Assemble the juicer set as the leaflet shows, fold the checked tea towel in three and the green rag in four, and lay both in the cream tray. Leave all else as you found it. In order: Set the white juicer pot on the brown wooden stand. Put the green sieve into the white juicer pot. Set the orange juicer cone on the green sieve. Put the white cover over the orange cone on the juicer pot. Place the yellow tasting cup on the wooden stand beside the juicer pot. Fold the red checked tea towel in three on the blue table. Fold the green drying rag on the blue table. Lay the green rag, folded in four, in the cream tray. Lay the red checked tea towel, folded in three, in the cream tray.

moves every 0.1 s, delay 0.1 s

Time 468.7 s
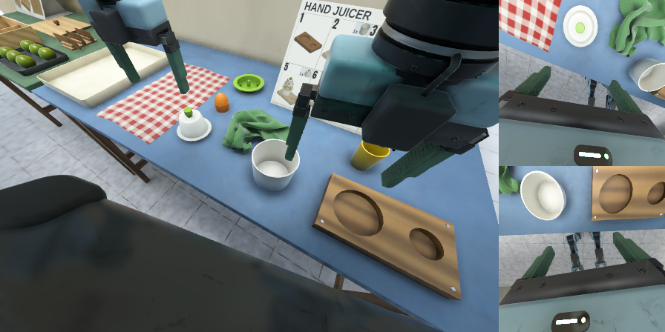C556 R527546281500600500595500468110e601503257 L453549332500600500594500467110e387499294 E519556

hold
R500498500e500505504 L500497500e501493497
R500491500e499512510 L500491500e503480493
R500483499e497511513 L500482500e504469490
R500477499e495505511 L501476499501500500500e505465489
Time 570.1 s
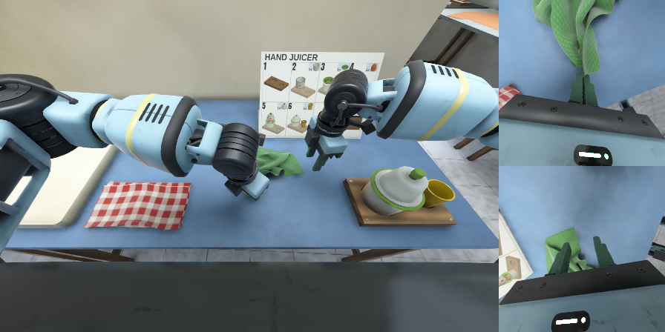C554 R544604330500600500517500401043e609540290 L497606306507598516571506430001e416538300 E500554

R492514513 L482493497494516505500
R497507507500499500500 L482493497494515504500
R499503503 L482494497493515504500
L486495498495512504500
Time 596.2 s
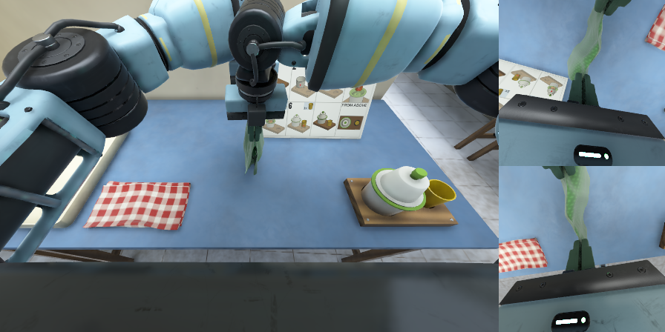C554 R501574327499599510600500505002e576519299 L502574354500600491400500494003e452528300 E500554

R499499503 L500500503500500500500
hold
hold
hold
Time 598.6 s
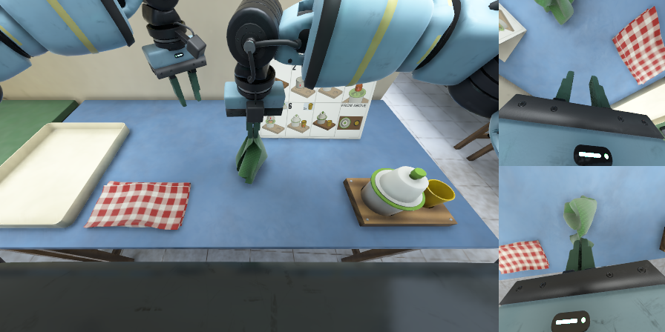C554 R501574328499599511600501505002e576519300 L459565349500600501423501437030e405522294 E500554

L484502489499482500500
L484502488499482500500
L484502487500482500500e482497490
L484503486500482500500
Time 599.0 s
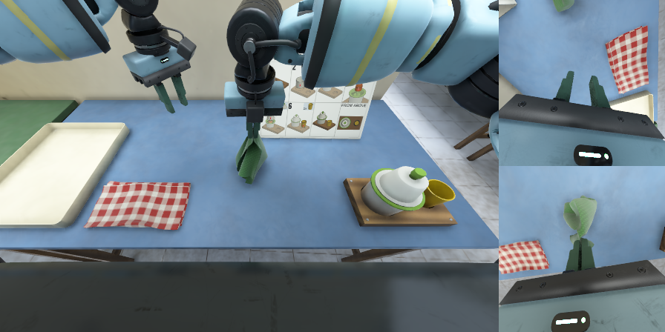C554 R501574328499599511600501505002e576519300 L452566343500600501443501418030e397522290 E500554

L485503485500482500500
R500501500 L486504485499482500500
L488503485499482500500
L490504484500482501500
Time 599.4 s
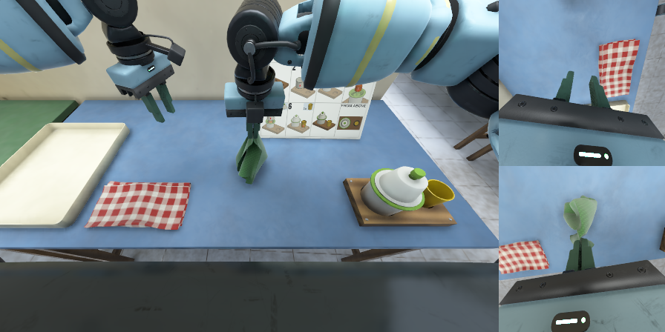C554 R501575328499599511600501505002e576519300 L446568337500600500468500405030e389523285 E500554

L491505484500482501500
L492506485500482500500e487499489
L494506485499482500500e489498490
L496505485499482500500
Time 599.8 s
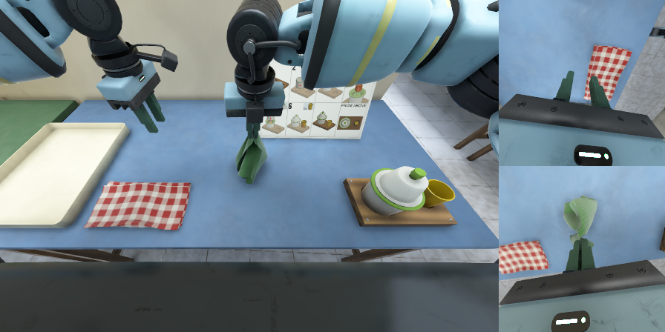C554 R501574328499599511600501505002e576519300 L442570329500600500495500400030e383522280 E500554

L498505487500481500500
L499506489500481500500
L499506489500482500500
L500506488500482500500
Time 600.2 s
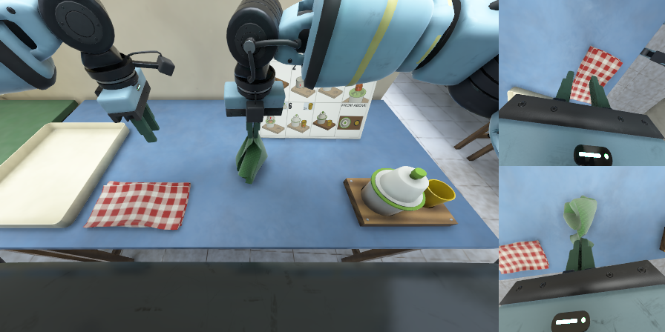C554 R501574328499599511600501505002e576519300 L442573324500600501524501403030e380523277 E500554

L501506488500482500500
L502506488499482500500e496499496
L503506489499482500500e497496496
L504507489500482500500
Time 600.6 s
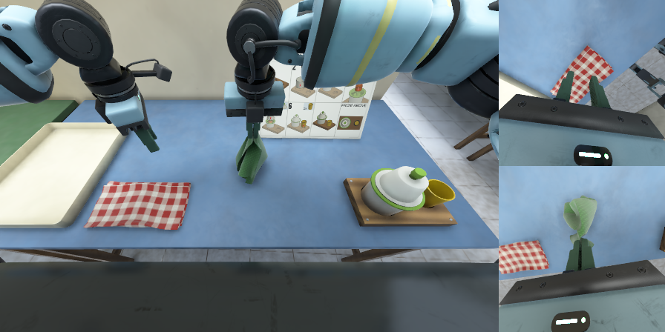C554 R501574328499599511600501505002e576519300 L443575319499600500550500413030e379523276 E500554

L505507488500482500500
L506507488500482500500
L506508488500482499500
L506508488500482499500
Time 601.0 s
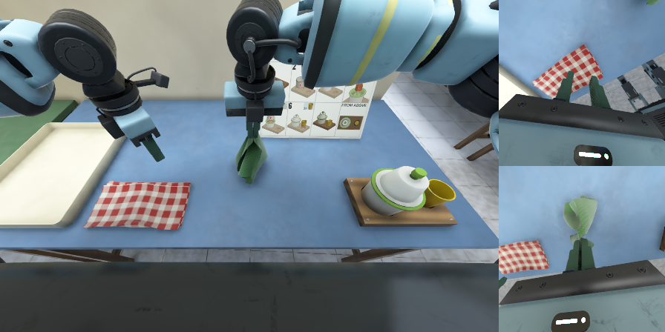C554 R501574328499599511600501505002e576519300 L445579313500600500572500430030e378523275 E500554

L505507488500482500500
L505506490500485500500
L504504493500489500500
L502503496500494500500
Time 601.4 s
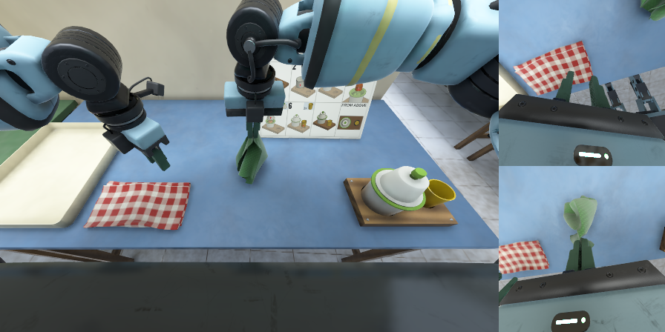C554 R501574328499599511600501505002e576519300 L447581309500600500586500449030e378524275 E500554

L501501498500498500500
hold
hold
L501501500500499500496
L506502500503497500500
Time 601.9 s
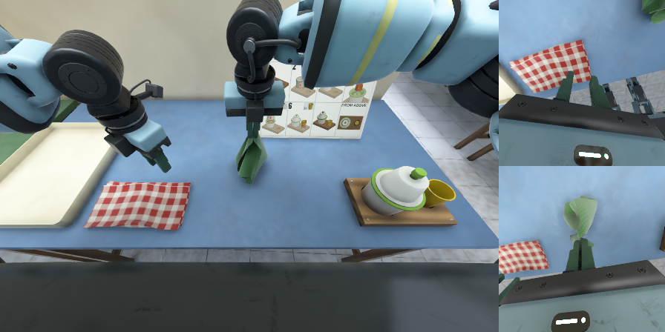C554 R501574328499599511600501505002e576519300 L447581308500600500587500450030e378524275 E500554

L511504499506494500500
L516506498509491500500e508494506
L520508498511488500500
L522508498512488499500
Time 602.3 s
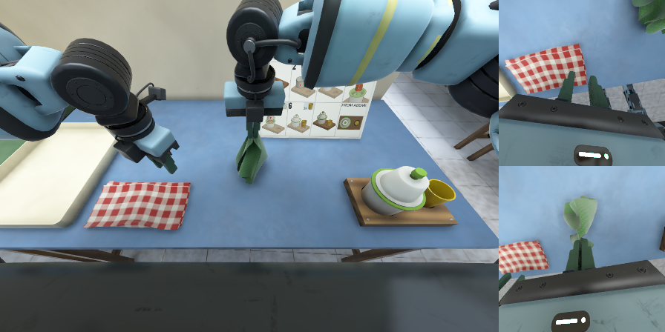C554 R501574328499599511600501505002e576519300 L453584308499599511592505460026e381522278 E500554

L522508498512488499500
L521507497512488499500
L521507497512488499500
L521508497512487500500
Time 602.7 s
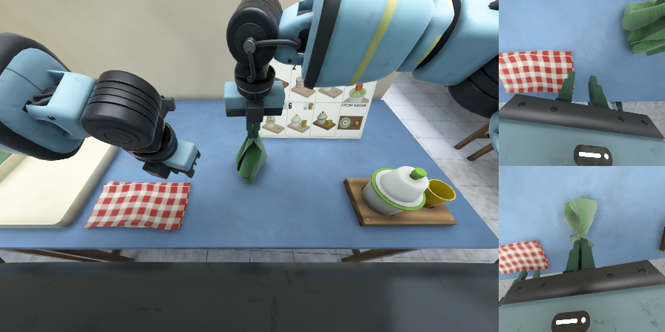C554 R501574328499599511600500505002e576519300 L462587307496596528597510479026e390521285 E500554

L521508497512487500500
L521507498512488499500e535496518
L520506498512488499500e538497517
L520506497512488499500
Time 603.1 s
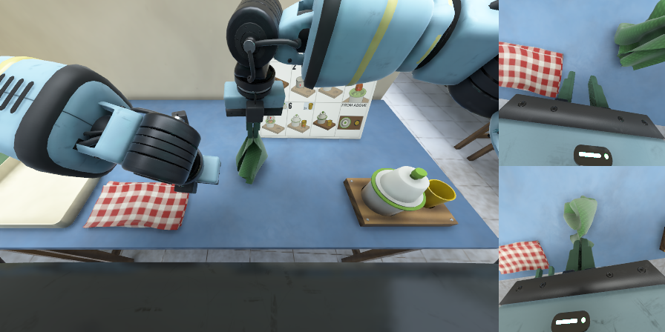C554 R501573327499599511600500505002e576519299 L471590306490589544599511500026e406520293 E500554

L521506498512487499500
L521507499512487500500
L522507500512488500500
L530509502512488499500e556504508
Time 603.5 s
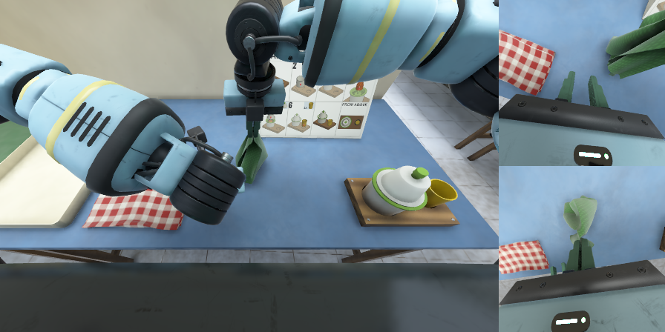C554 R501573327499599511600500505002e576519299 L480592305480580557597509521026e426523300 E500554

L539511506512488499500e566500503
L544512509511489500500e565508498
L542512510510490500500e555516496
L532508509508492499500e541513494
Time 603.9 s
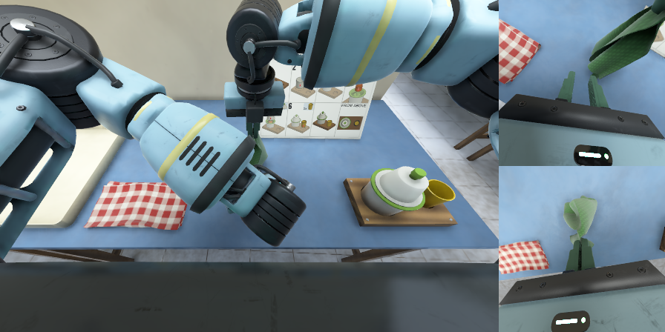C554 R501574328499599511600500505002e576519300 L497598309469569565592503539026e453527300 E500554

L521505506505495499500
L511503503503497500500
L504502501
hold
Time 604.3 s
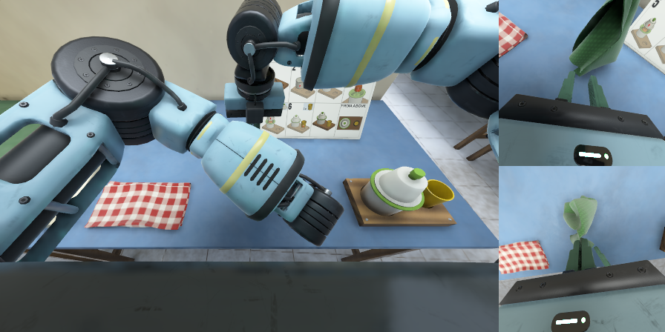C554 R501575328499599511600501505002e576520300 L506601311464564568589500546026e461531299 E500554

hold
hold
hold
hold
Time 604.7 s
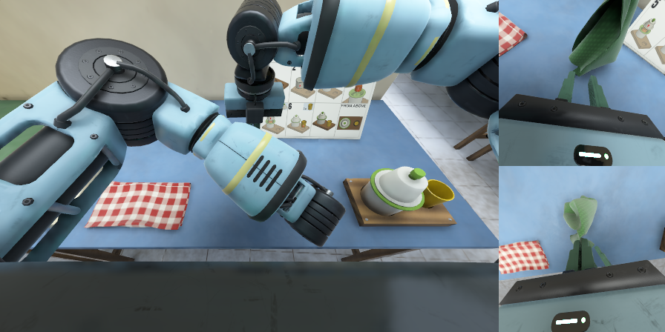C554 R501575328499599511600501505002e576519300 L506601311465564568589500546026e461531299 E500554

hold
hold
L495504506
L490508512500501500500
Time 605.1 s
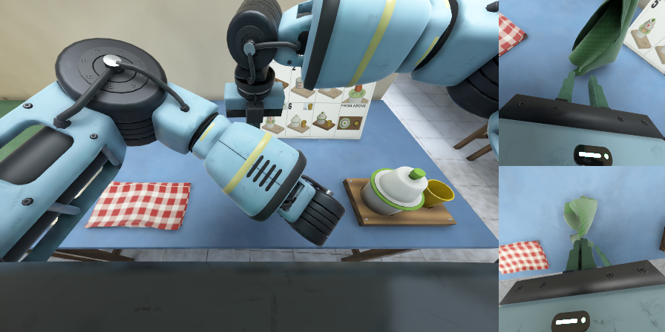C554 R501575328499599511600501505002e576519300 L505601312465564568589500546026e460531299 E500554

L489510513
L492510511
L494510511
L496509509
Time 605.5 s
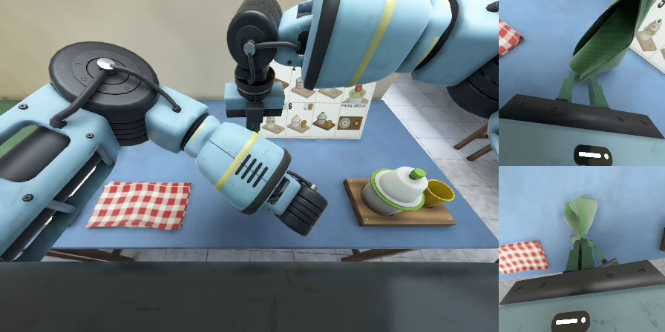C554 R501575328499599511600501505002e576519300 L501605317465564568589500545026e456533300 E500554

L497505505
hold
L500500500
hold
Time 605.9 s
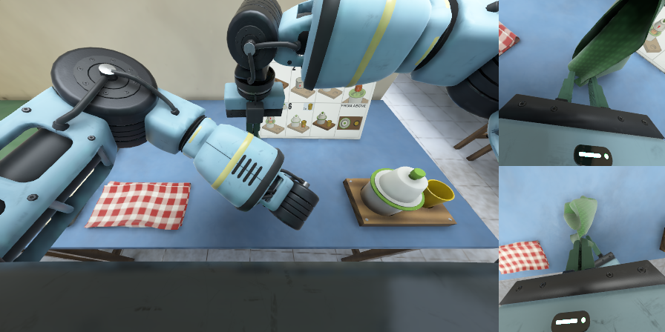C554 R501575328499599511600501505002e576519300 L500607319465564568589500545026e455533301 E500554

hold
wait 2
L500500500500500500474
hold
hold
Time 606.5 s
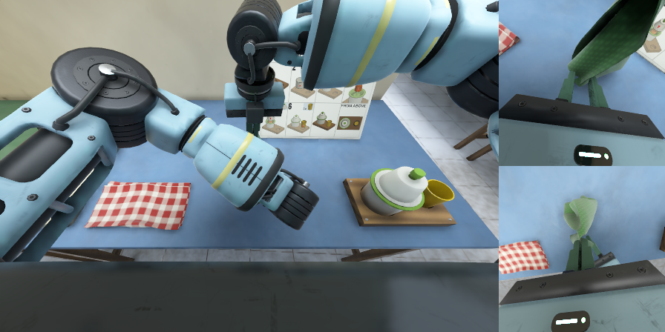C554 R501575328499599511600501505002e576519300 L500607319465564568589500545012e455533301 E500554

hold
hold
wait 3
L493497497498504499500
L484493493496509498500
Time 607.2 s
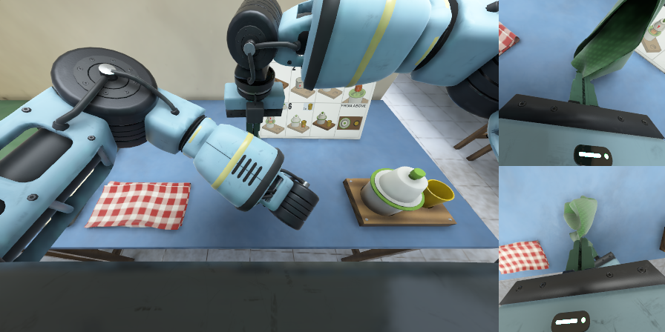C554 R501575328499599511600501505002e576519300 L500607319466565568590500545002e453532301 E500554

L477489491494513498500e461478503
L474486489492515498500e455475500
L474483489492516498500e448473496
L476479492492517499500
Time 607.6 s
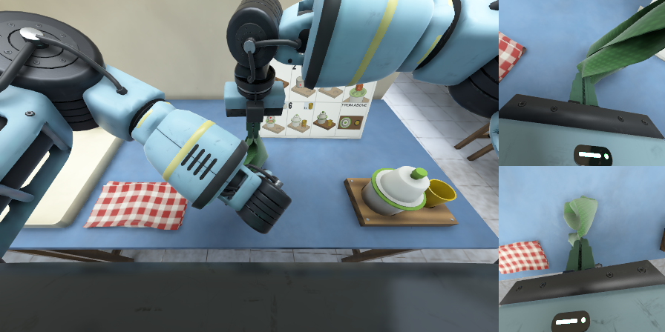C554 R501574328499599511600501505002e576519300 L490601314482572567597500525002e434521300 E500554

L478477494491517500500
L479474495490516500500
L481472496490515500500
L483472497491515500500e452480474
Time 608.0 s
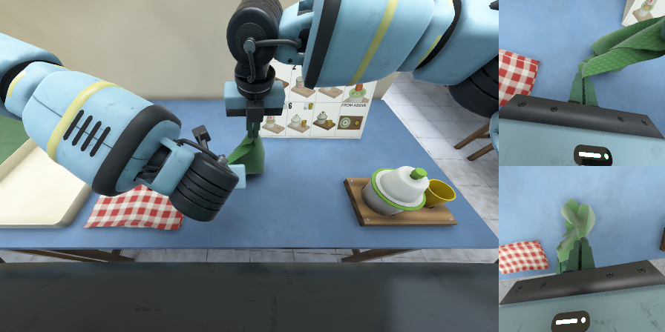C554 R501574328499599511600501505002e576519300 L480590311499581558600501500002e410512292 E500554

L486477498493512500500
L490484499495509500500
L495493499497505500500
R500500500500500499500
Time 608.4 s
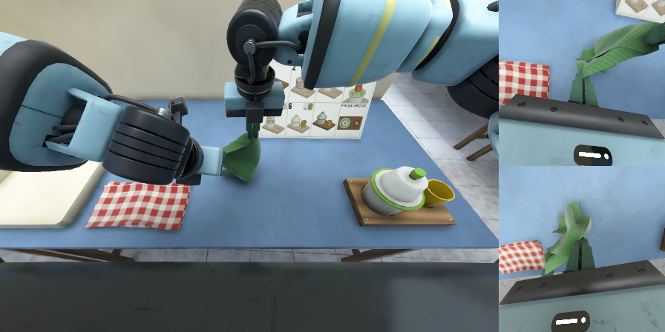C554 R501574328499599511600501505002e576519300 L475582310509586550599500484002e398508285 E500554

L500500500
hold
hold
R501500501
R501500501500500500528
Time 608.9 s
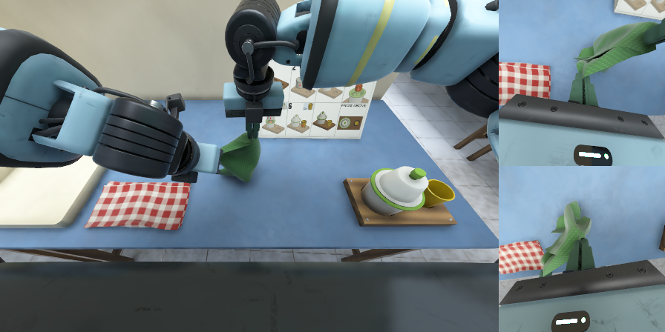C554 R500574328499599511600500506002e575519300 L475582310509587549599500484002e398508285 E500554

hold
hold
hold
hold
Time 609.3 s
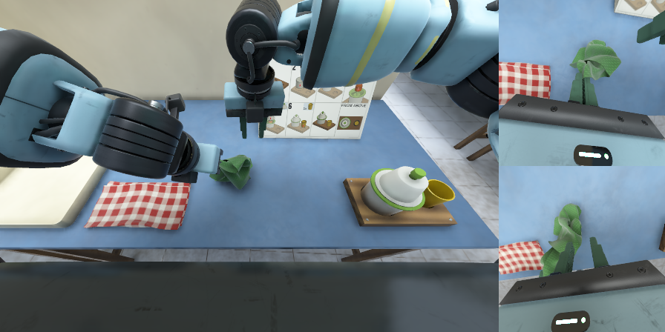C554 R501574328499599511600500505030e575519300 L475582310509587549599500484002e398508285 E500554

hold
hold
hold
R504495500 L500498501499502501500
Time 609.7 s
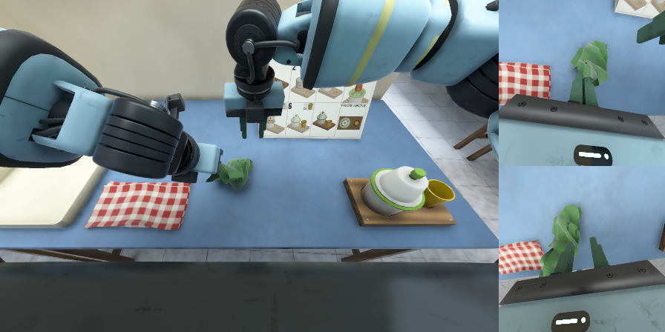C554 R501574328499599511600500505030e575519300 L475582310509587549599500484002e398508285 E500554

R513486501 L499494501496506502500
R523478502 L498489501493509504500
R532475501500502500500 L498484502492512505500
R532478500499506501500 L498482503491514506500
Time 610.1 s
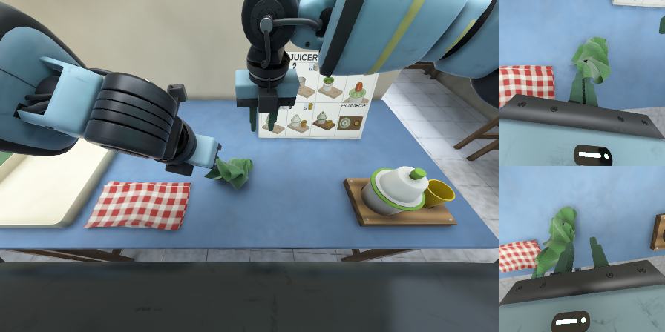C554 R510566329499599511600500504030e584516297 L474577311510591541596503471002e395506282 E500554

R524487499499512501500 L497482503490515506500
R516494499499517500500 L496482503490515506500
R514497499499518500500 L496482503490515506500
R514498498499518501500 L497482502490515506500
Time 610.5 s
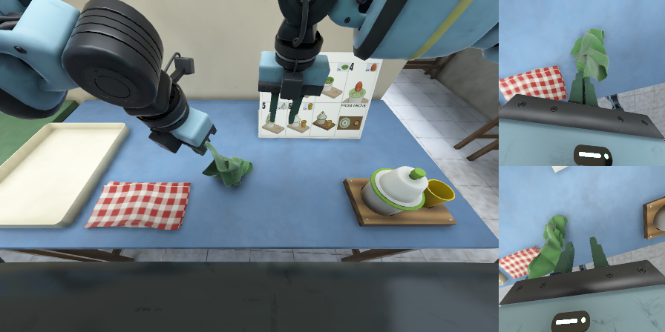C554 R519562328500600510598501482030e591514294 L473569312509597524586505450002e394505281 E500554

R516499497499518501500 L498482502490515506500e507496502
R516500497499518501500e511496493 L499482502490515506500e510494503
R515500497499518501500 L499482503490514506500
R515500497499518501500 L500481503491515506500
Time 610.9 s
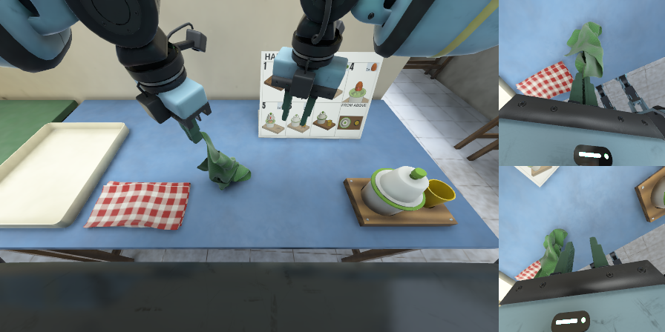C554 R525561327501600508590503455030e596513292 L472561313503600508573503432002e398503282 E500554

R516500497499518501500 L501480504493516505500
R516500497499518501500 L503479505496517503500
R516500497499518500500 L505477506498518501500
R515500496499518500500 L507476507500518500500
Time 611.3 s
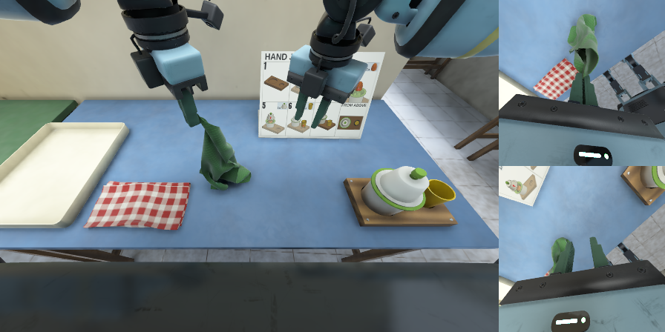C554 R532561326502600506574503432030e601513289 L473551315500600500553500415002e403501284 E500554

R515500497499518501500 L508476507500518500500e513491501
R516500497499518501500 L510476506500519500500
R516500497499518501500e512497491 L511476507501519500500
R516500497499518501500 L511476507501518500500
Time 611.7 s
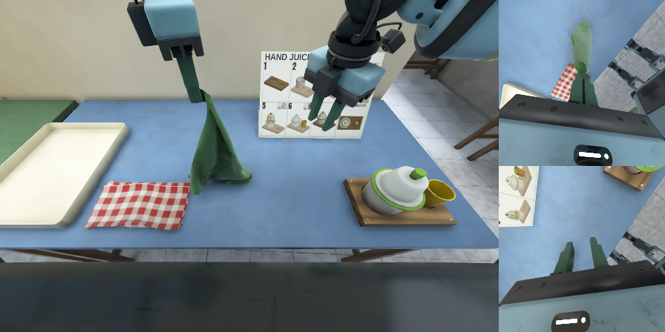C554 R539562325502600504552502415030e607513286 L477541319500600500527500404002e409498285 E500554

R515500497499518501500 L511476506500518500500
R515500497499518501500 L510479505500516500500
R515500497499518501500 L508485505500512500500
R515500497499518501500 L505491503500508500500
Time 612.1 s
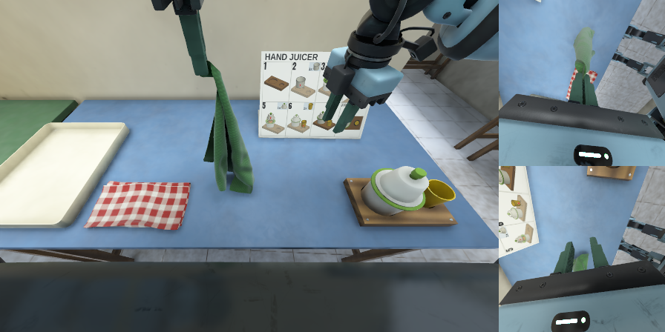C554 R546562323501600502527502404030e612513282 L482531321500600500504500400002e416497287 E500554

R515500497499517501500 L502496501
R513500497499515500500
R510500498499512500500 L500499500
R506500499499507500500e504497495
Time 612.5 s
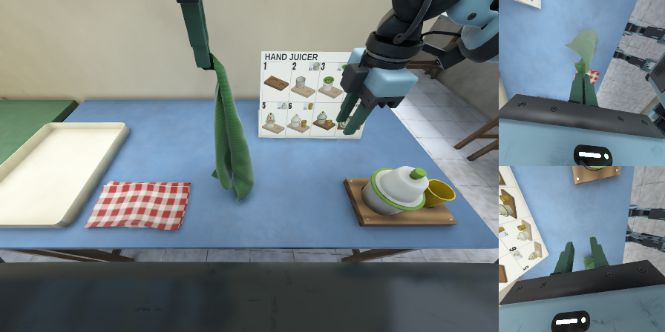C554 R552562322500600501504500400030e616514279 L482530322500600500501500400002e417497287 E500554

R503500499500503500500
R501500500500501500500
hold
hold
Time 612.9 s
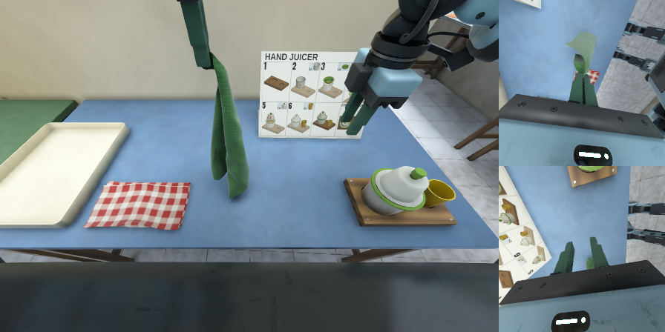C554 R553562322500600500501500400030e616513278 L482530321500600500501500400002e417496287 E500554

hold
hold
hold
hold
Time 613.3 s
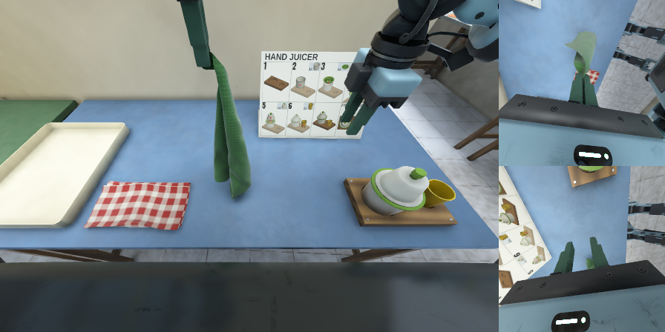C554 R553562322500600500501500400030e616513278 L482530321500600500501500400002e417496287 E500554

hold
hold
hold
hold
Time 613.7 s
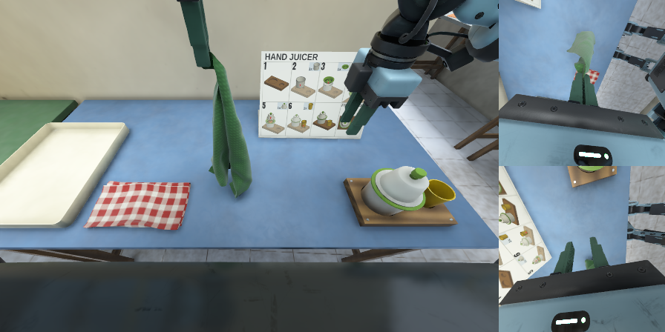C554 R553562322500600500501500400030e616513278 L482530321500600500501500400002e417496287 E500554

hold
hold
hold
hold
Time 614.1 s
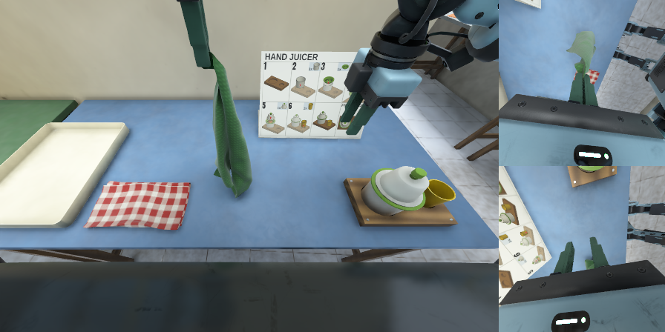C554 R553562322500600500501500400030e616513278 L482530321500600500501500400002e417496287 E500554

hold
hold
hold
hold
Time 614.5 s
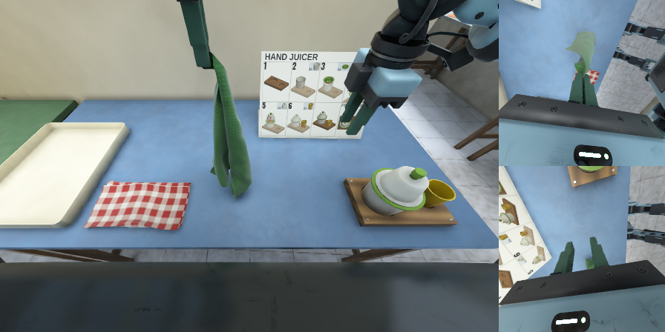C554 R553562322500600500501500400030e616513278 L482530321500600500501500400002e417496287 E500554

hold
hold
hold
hold
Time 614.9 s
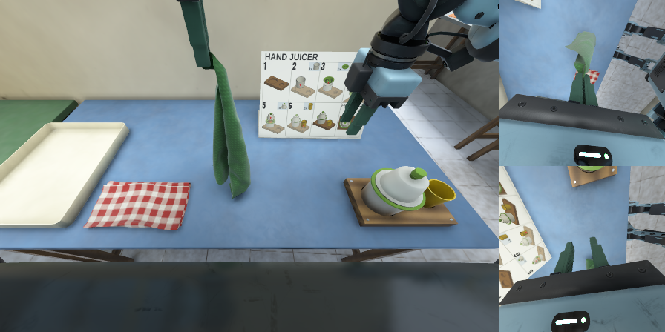C554 R553562322500600500501500400030e616513278 L482530321500600500501500400002e417496287 E500554

hold
hold
hold
R500500500500500500511 L493512499
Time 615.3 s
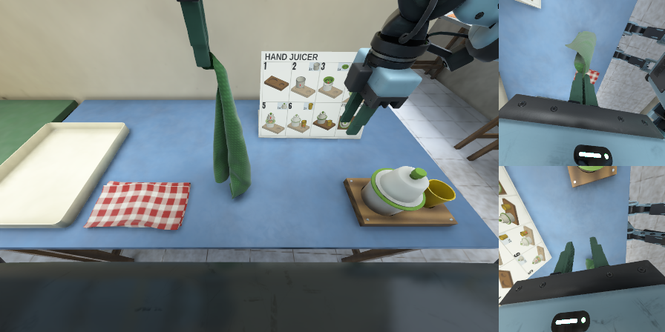C554 R553562322500600500501500400030e616513278 L482530321500600500501500400002e417496287 E500554

L486525498e481509500
L481533498500501500500e475513499
R498501500 L478536497e474516499
R491509503 L477537496e473518498
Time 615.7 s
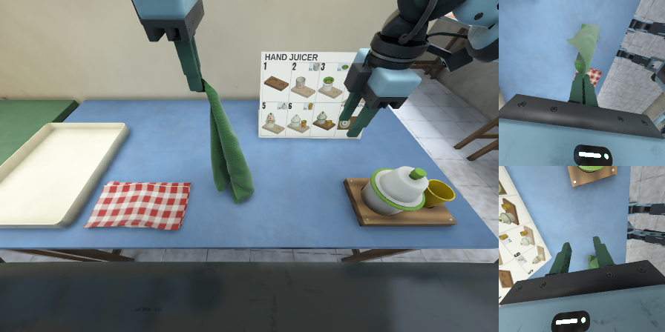C554 R552562322500600500501500400041e616513278 L475544320500600500500500400002e407502286 E500554

R481518506 L476536496e473518496
R472527509 L474535496
R466532511 L472535496
R464534511 L472533495
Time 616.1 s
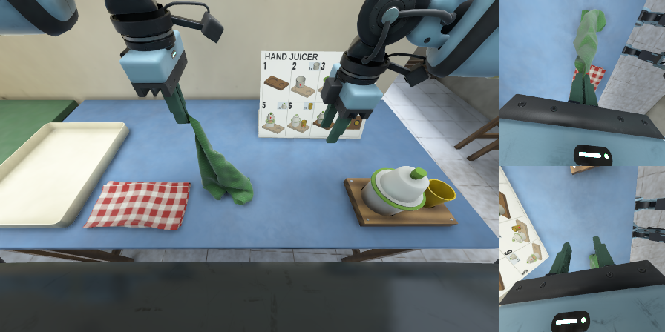C554 R541572326500600500501500400041e608516286 L463559318500600500500500400002e394510284 E500554

R464535511 L472533494
R464535511 L471532494e474517487
R464535511 L470531494e476514485
R464535511 L470528494
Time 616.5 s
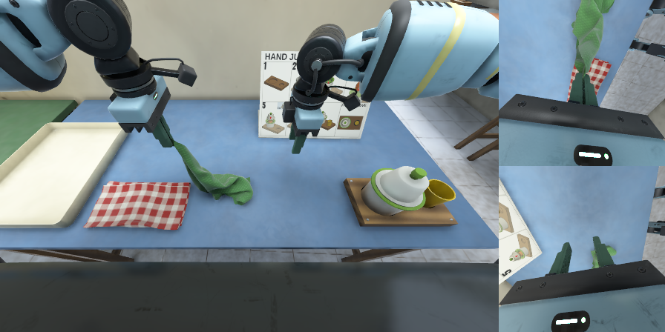C554 R525588330500600500501500400041e594523296 L451574315500600500500500400002e383518278 E500554

R466533511e465515515 L470526493
R473525508 L470525493
R482517505501500500500 L471524493
R491509503 L476520493
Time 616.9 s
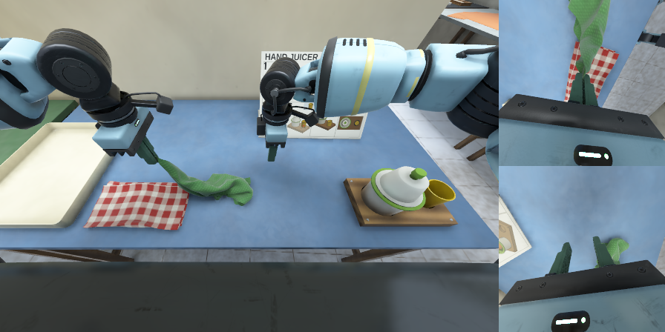C554 R513599334500600500501500400041e581528301 L438585312500600500500500400002e373526270 E500554

R497503501 L482514495
L489509497500500501500
L495504499
hold
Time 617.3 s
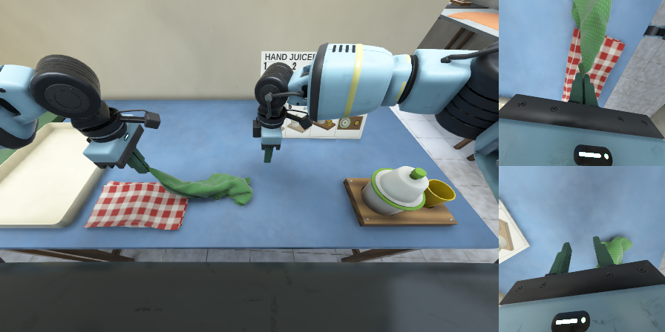C554 R512600334500600500501500400041e580529301 L432589311500600500500500400002e370529266 E500554

hold
hold
R503498497500500505489 L507490501500504500500
R507497493500500510500 L514480503500510500500
R512496490500500514500 L520471504500514500500e513484512
